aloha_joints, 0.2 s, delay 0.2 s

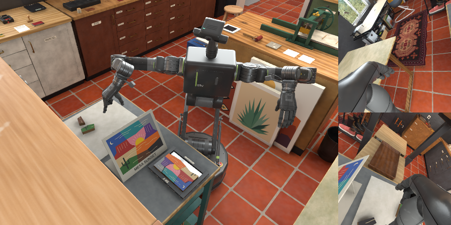R joints 139 97 -107 124 64 -101 66, 360 -493 1012, 0 0 -100, 69 -73 0, 65, tips 15 -9 124, 15 98 126, 6 44 74, -10 40 66, -22 39 59. L joints 110 97 -69 135 91 -87 39, 329 363 1042, 0 0 -100, -100 0 0, 96, tips 15 12 123, 21 -106 124, 4 -106 125, -13 -107 122, -28 -104 102. Torso joints 226. Base. Camera 1310 -62 1913, -73 -10 -68, -15 99 1
[1.924, 1.697, -1.212, 2.361, 1.581, -1.515, 0.673, 1.00, 0.015, 0.012, 0.123, 0.021, -0.106, 0.124, 0.004, -0.106, 0.125, -0.013, -0.107, 0.122, -0.028, -0.104, 0.102, 2.428, 1.689, -1.876, 2.169, 1.122, -1.765, 1.151, 0.67, 0.015, -0.009, 0.124, 0.015, 0.098, 0.126, 0.006, 0.044, 0.074, -0.010, 0.040, 0.066, -0.022, 0.039, 0.059, 0.226, 0.000, 0.000, 0.000]

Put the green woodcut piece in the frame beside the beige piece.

[1.925, 1.696, -1.211, 2.362, 1.581, -1.517, 0.674, 1.00, 0.015, 0.012, 0.123, 0.021, -0.106, 0.124, 0.004, -0.106, 0.125, -0.013, -0.107, 0.122, -0.028, -0.104, 0.102, 2.415, 1.922, -1.895, 1.983, 0.977, -1.600, 0.845, 0.67, 0.015, -0.009, 0.124, 0.015, 0.102, 0.125, 0.006, 0.044, 0.074, -0.010, 0.040, 0.066, -0.021, 0.039, 0.059, 0.225, 0.000, 0.000, 0.000]
